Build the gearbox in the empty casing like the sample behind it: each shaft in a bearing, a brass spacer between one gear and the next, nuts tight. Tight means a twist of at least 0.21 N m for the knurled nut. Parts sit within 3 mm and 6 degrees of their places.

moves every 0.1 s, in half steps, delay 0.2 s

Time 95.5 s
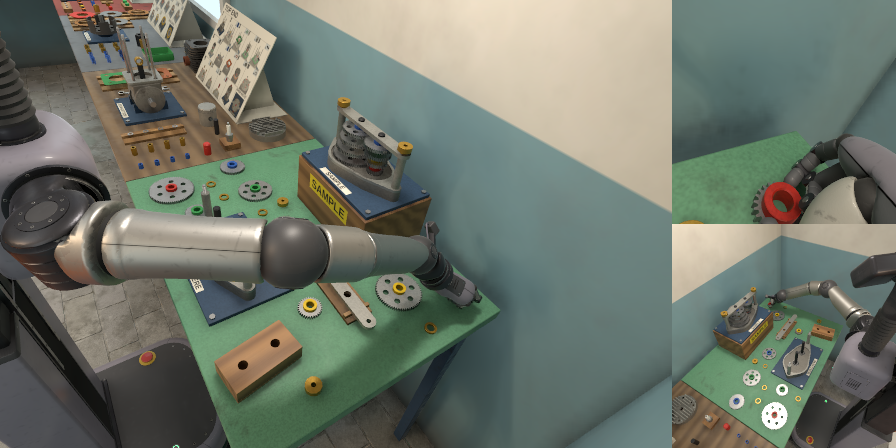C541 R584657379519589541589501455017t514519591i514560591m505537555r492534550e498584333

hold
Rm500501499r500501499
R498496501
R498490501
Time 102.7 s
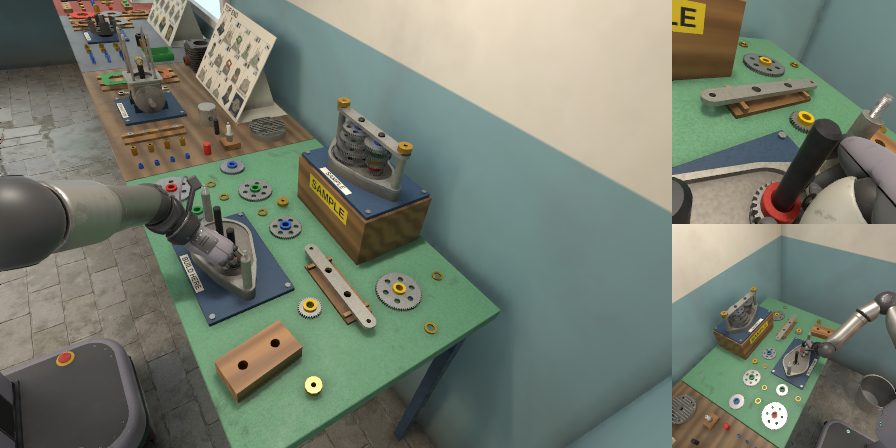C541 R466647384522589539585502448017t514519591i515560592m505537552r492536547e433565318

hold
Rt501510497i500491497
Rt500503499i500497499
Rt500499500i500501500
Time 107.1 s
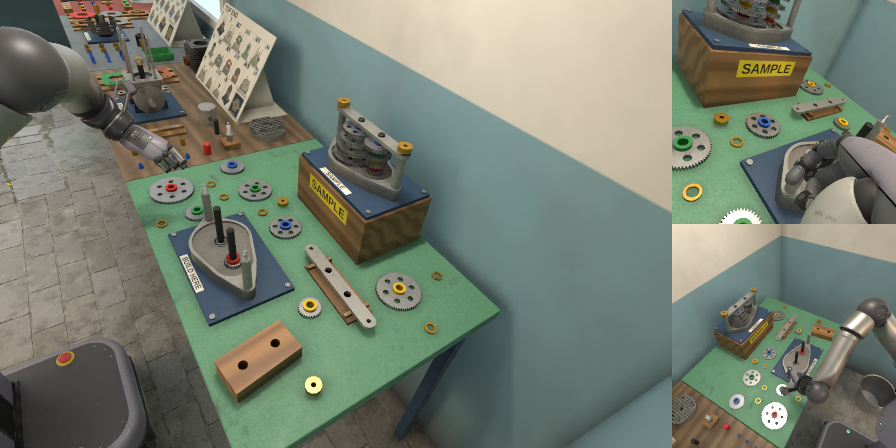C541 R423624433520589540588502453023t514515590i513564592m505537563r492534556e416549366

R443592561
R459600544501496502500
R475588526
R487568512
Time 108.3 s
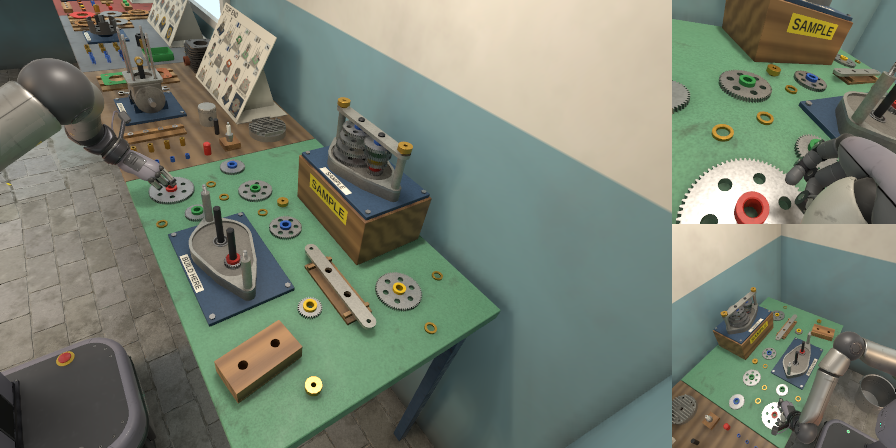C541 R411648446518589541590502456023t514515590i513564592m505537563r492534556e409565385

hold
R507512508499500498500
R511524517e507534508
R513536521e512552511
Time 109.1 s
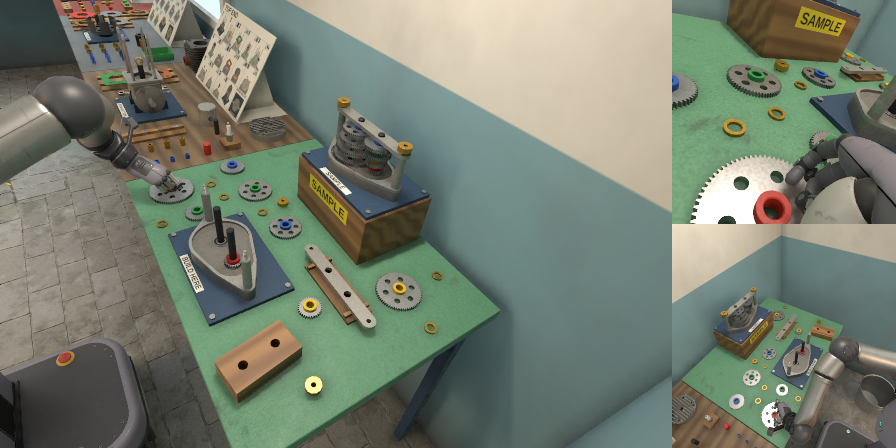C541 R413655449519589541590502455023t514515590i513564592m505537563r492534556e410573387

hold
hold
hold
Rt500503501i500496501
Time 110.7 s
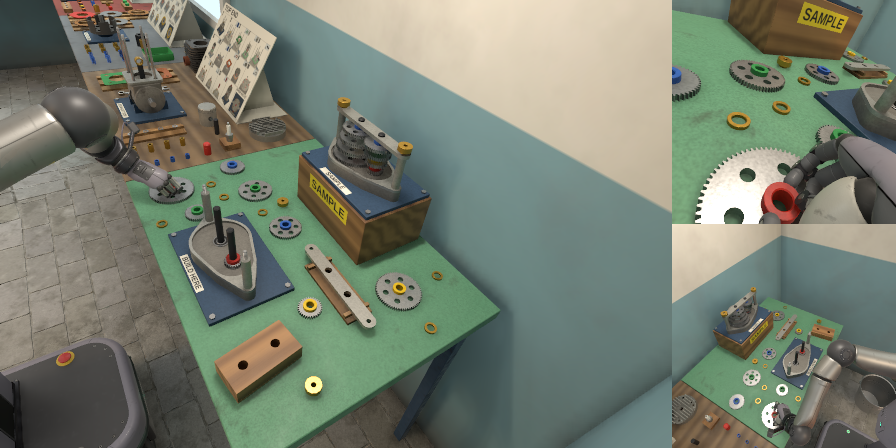C541 R413656449520589542590501456014t515522590i514559591m505537563r492534556e411576388

R500498500t500514494i502486494
R500490500m500500497
R500478500t501515494i503486494m500500497r500500498
R500466500t501510496i502490496r500500498
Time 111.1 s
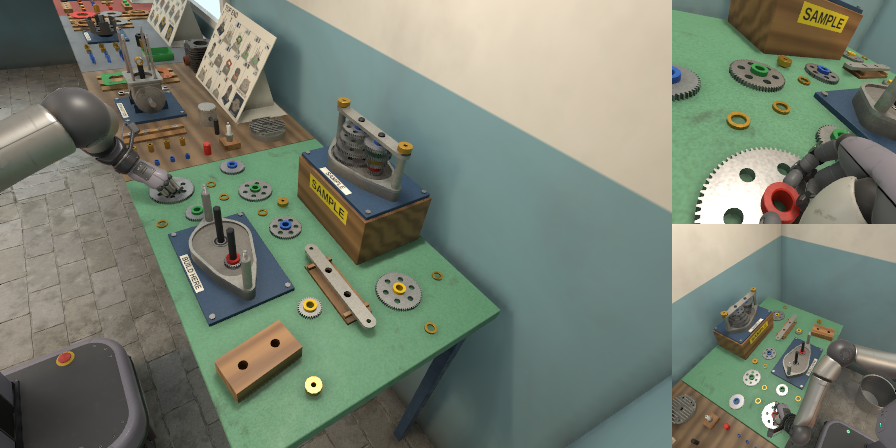C541 R413656449520589541590501456012t515522590i514558591m505537560r492534553e411576387

R499444498t501511495i502488495m500500497r500500498
R502424491t501513494i501487494r500500498
R513414480t502514494i502486493m500500498r500500498
R523418466m500500498r500500498
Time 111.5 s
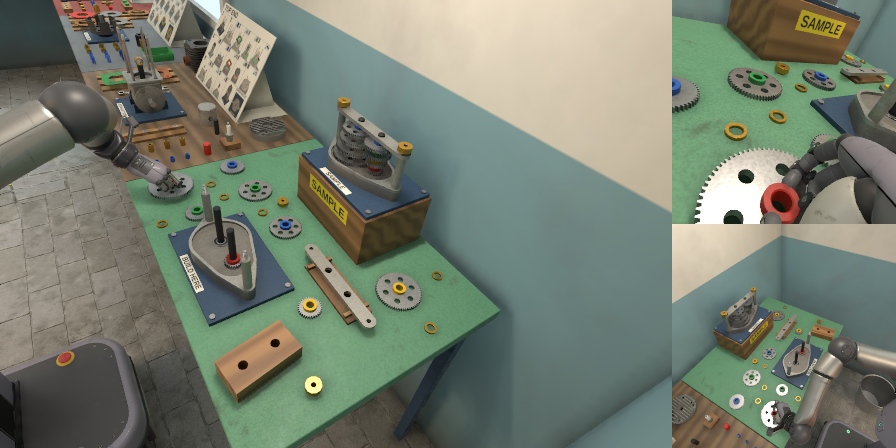C541 R413649449520589542590501456012t514522591i514558591m505537556r492534551e412571386

R529436464t502515493i503485493m500500498r500501498
R526454467m500500498
R515474479
hold
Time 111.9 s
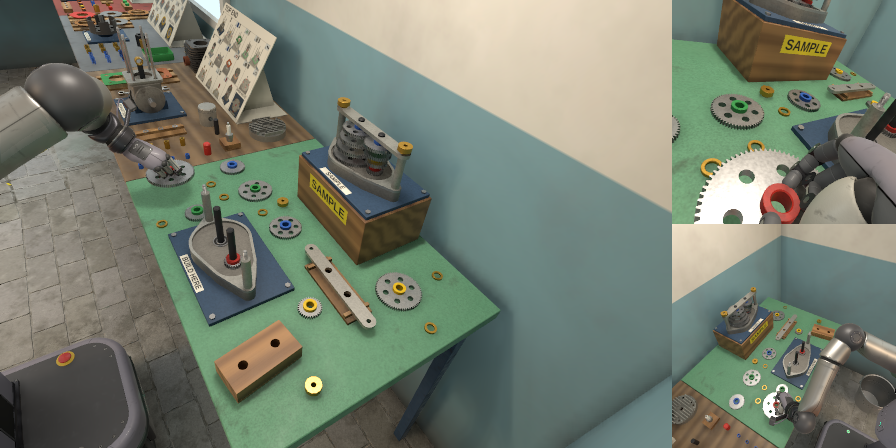C541 R418638444520589542590501456012t514523591i515558592m505537554r492534548e416563378

R501494496m500501499r500501499
hold
hold
R499472498
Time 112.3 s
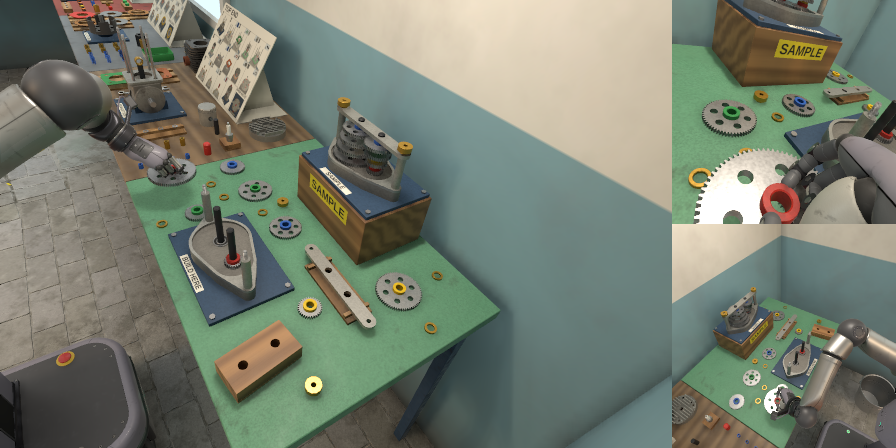C541 R419637443520589542590501455012t514523591i515557592m505538553r492535547e416562377

R502446493500502500500
R512414484
R522396468500504500500
R541398448500504500500
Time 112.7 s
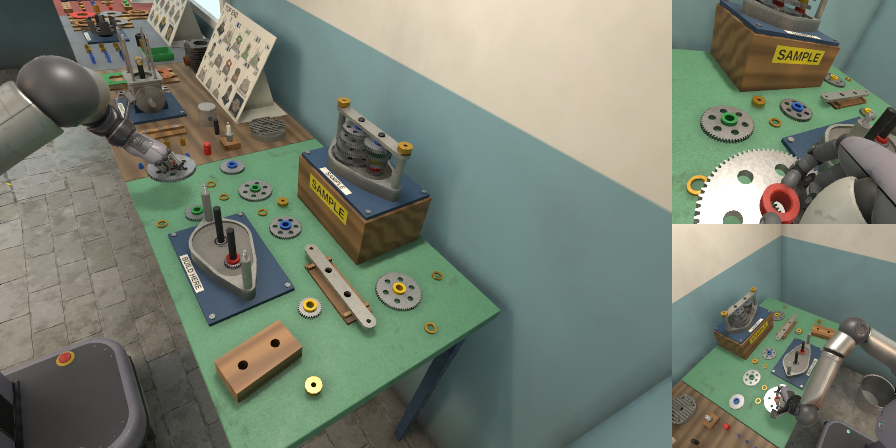C541 R419630442520589541589501455012t514523591i515557592m505538553r492536547e417558374

R558412428498504501500
R572440412498504501500
R579462403500506500500
R585480399500506500500
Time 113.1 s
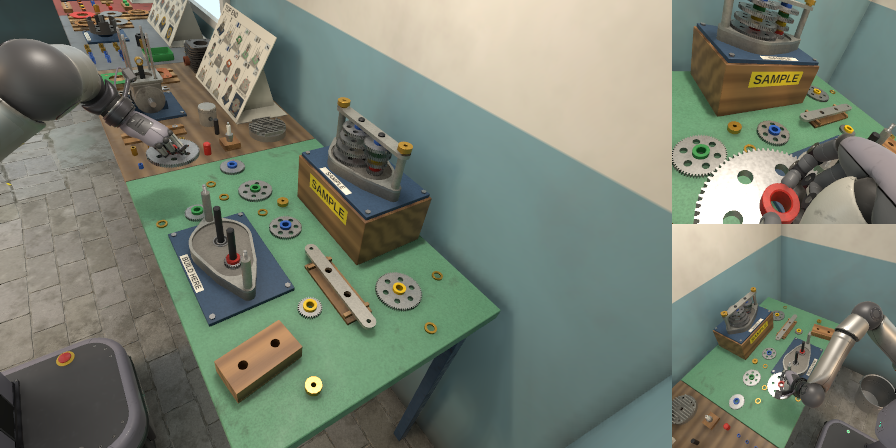C541 R428615432521589541588501453012t514523591i515557592m505538553r492536547e421550359

R586488397500506500500
R586494397498504501500
R582500398498504501500e524522386
R575510409498504501500
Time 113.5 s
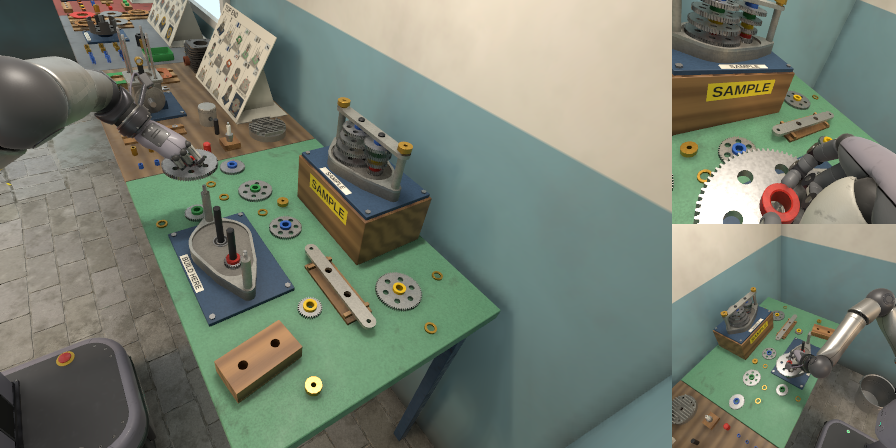C541 R445613412521589540587501450012t514523591i515557592m505538553r492536547e426549339

R562522423500504500500
R543532448t503516493i502485492r499501500
R522534470
R507524488
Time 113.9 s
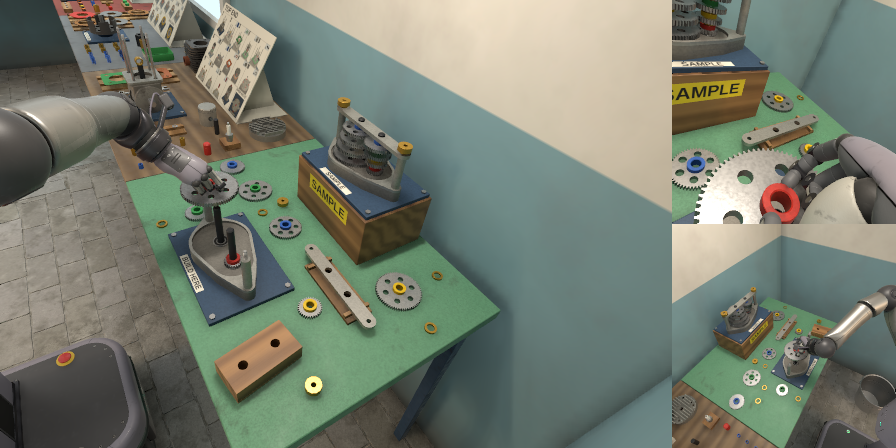C541 R455617401522589540586502449012t514523591i515557592m505538553r492536547e429554324

hold
hold
R498494499500502500500
hold
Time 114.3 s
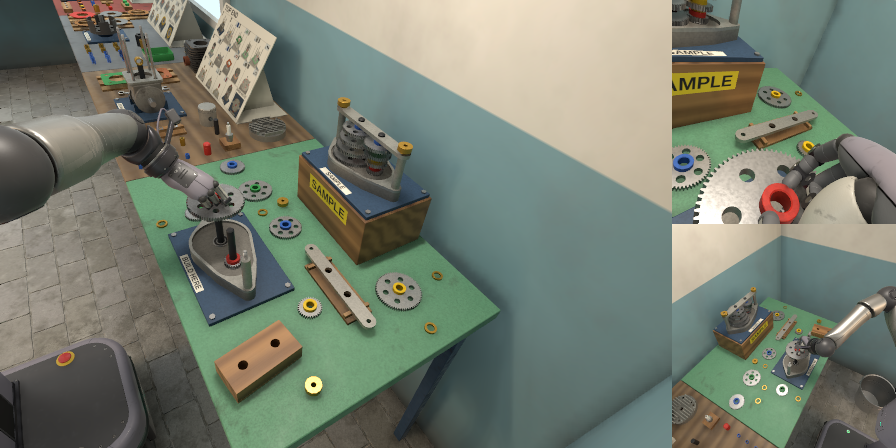C541 R457621399522589540586502448012t515523591i514557592m505538553r491536547e430556324

hold
R496494501
R494500502
R492508502499500498500
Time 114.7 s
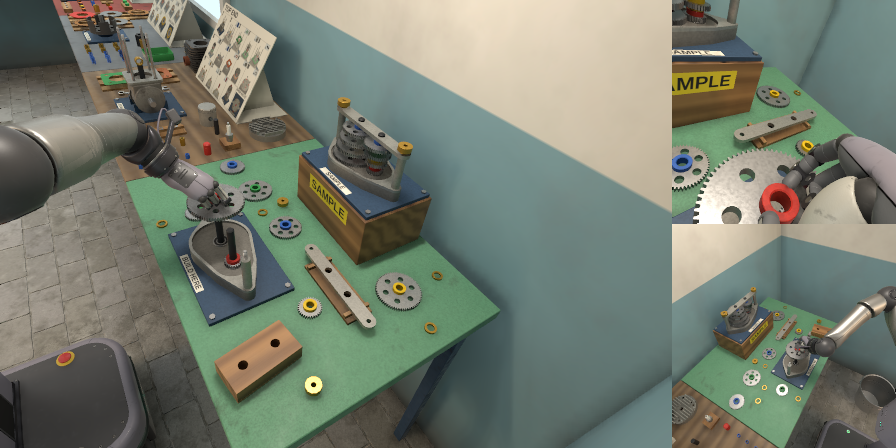C541 R457620399522589539585502448012t515523591i514557592m505538553r491536547e430556324

R492514502
R494516502
R496524501
R498536499
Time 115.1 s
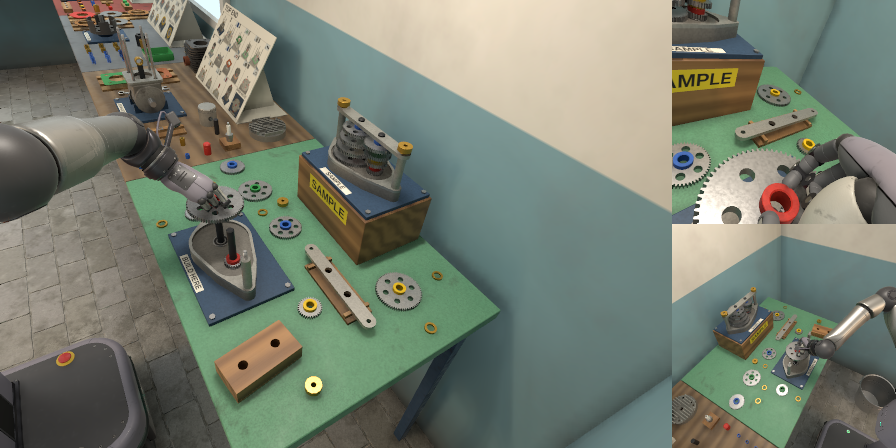C541 R456623399523589539585501448012t515523591i514557592m505538553r491536547e431556325

R498552499
R496566501
R496574501
R496578501
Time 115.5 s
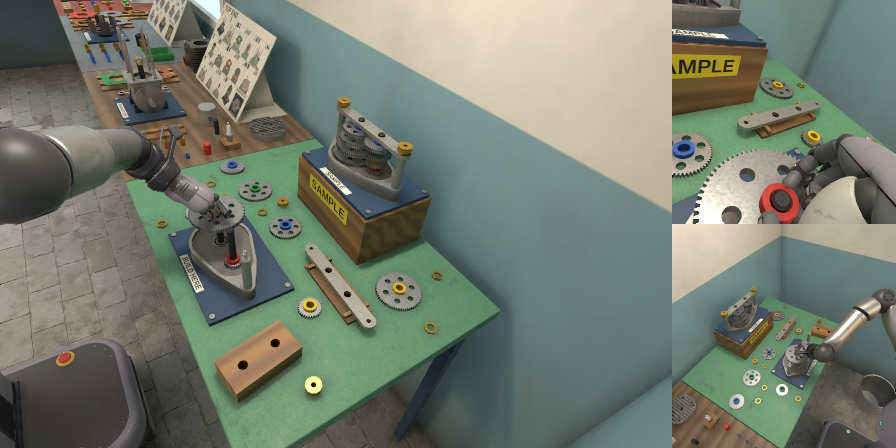C541 R456631399523589539585501448012t516523591i514557592m505538553r491536547e432559328

R496570499
R498556499
R496536499
R496518499
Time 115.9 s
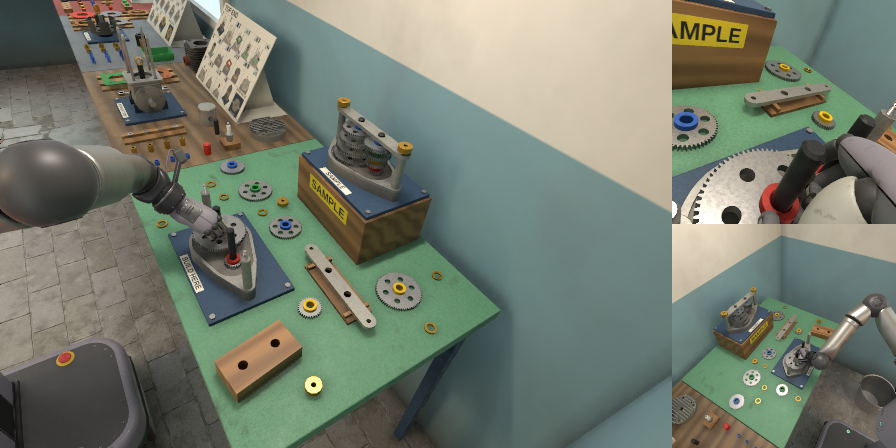C541 R456644399523589539585501448012t516523591i514557592m505538553r491536547e435565333

R496504499
hold
hold
R498500501t500508497i501492497
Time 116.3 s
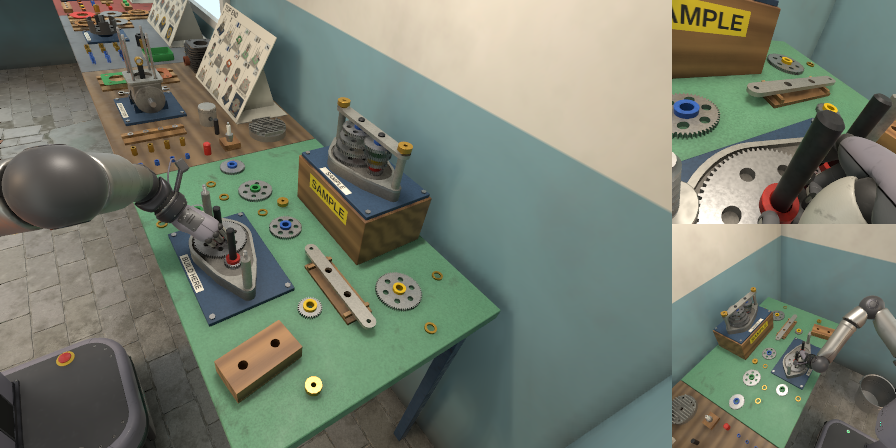C541 R456647399523589539585501448012t516523591i514557592m505538553r491536547e435566334

Rt499500500i500499500
Rt500498500i500502500
R496498501t500497500i500503500
Rt500496500i500504500
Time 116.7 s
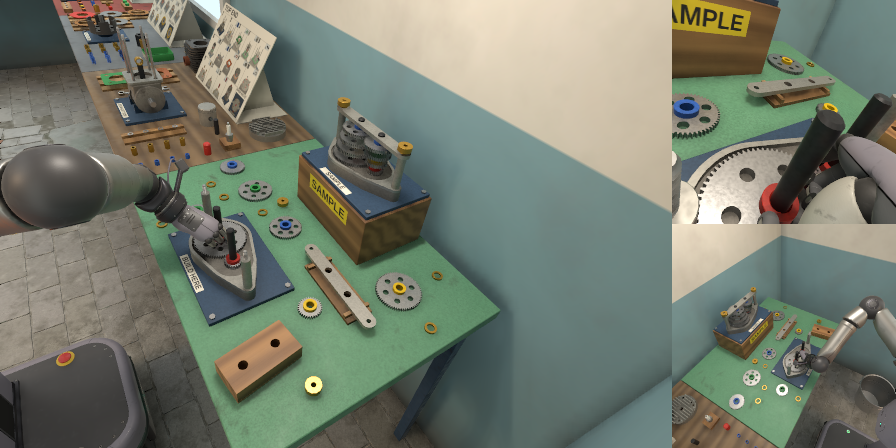C541 R456647399523589539585501448014t515521591i514558592m505538553r491536547e435566334

Rt499494500i499506500m500499502r500499502
Ri499504500m500500505r500499504
Rt498497499m500500505r500499504
Rm500500505r501499505
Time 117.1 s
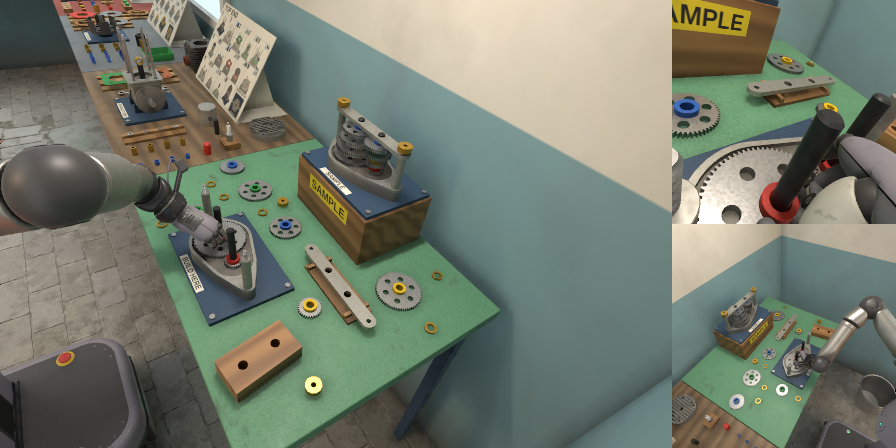C541 R456647399523589539585501448022t515516591i513564592m505537555r491536549e435566334

Rm500500504
Rm500499504r501499504
Ri500501499m500499503
hold
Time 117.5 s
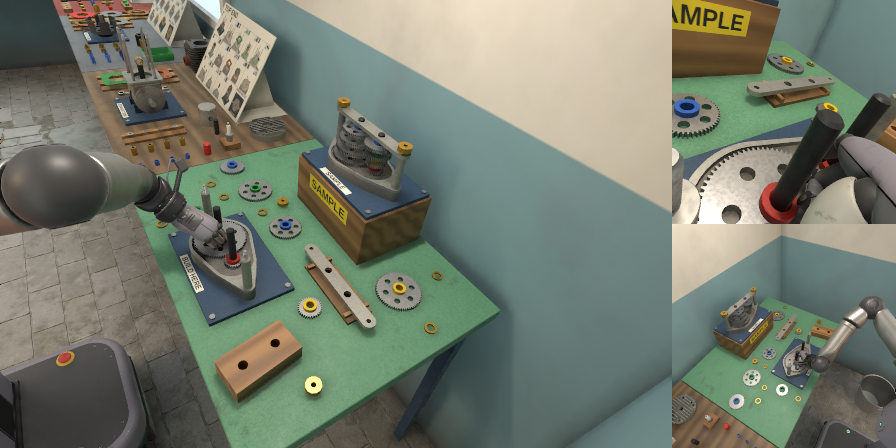C541 R456647399523589539585501448023t513515590i513564592m505537560r492534554e435566334

hold
hold
Ri500499501
hold
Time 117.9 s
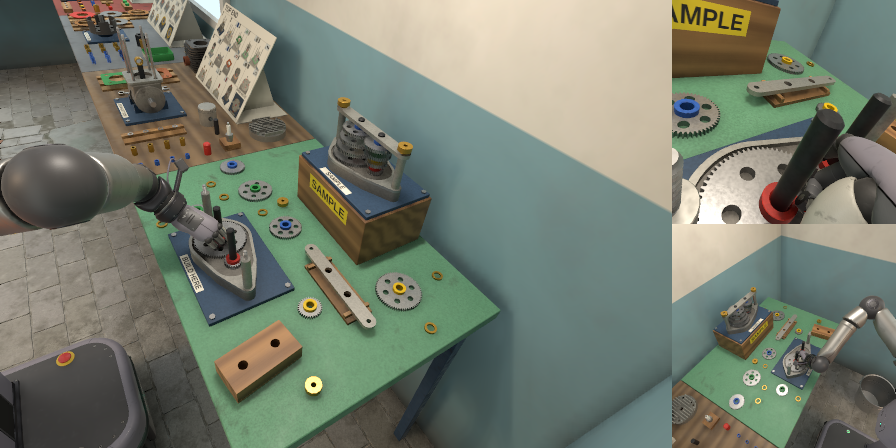C541 R456647399523589539585501448023t513515590i513565591m505536562r492534555e435566334

hold
hold
hold
R497476503e497494490
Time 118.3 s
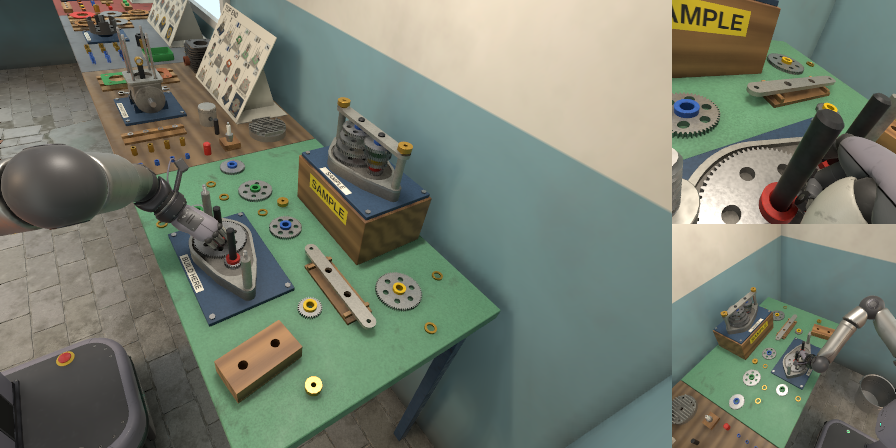C541 R456647399523589539585501448022t513515590i513564592m505536562r492534555e435566334

R497448503
R499410502
R498384501
R498368501
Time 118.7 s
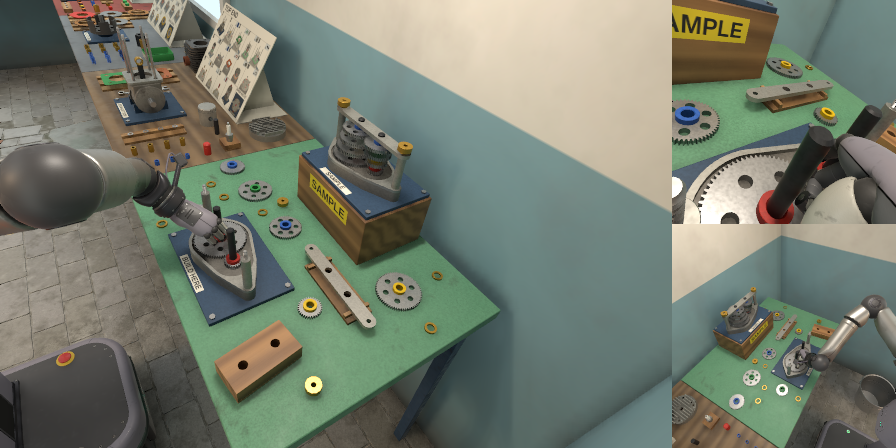C541 R456640399523589539585501448022t513515590i513564592m505536562r492534555e434563331

R490368503
R466392512500502500500
R440430522500504500500
R417492531e493482552
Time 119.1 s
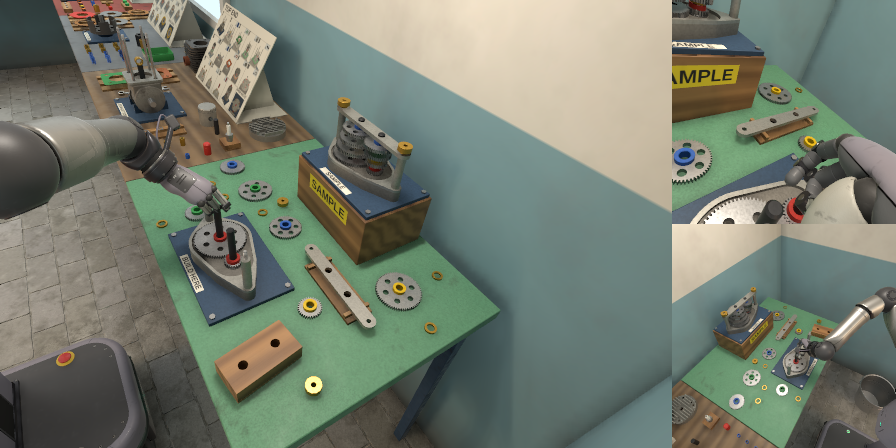C541 R454619400523589540585501448022t513515590i513564592m505536562r492534555e429554325

R408544536500506500500e503500580
R405582537500506500500
R405594537500506500500
R404598535500506500500
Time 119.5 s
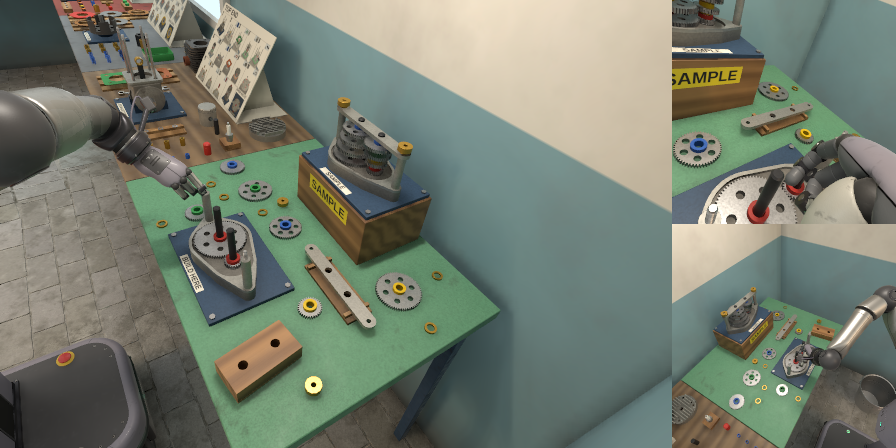C541 R440622405524589539583501445022t513515590i513564592m505536562r492534555e429552336

R406596534500506500500
R408592534
R414588532500504500500
R428572526
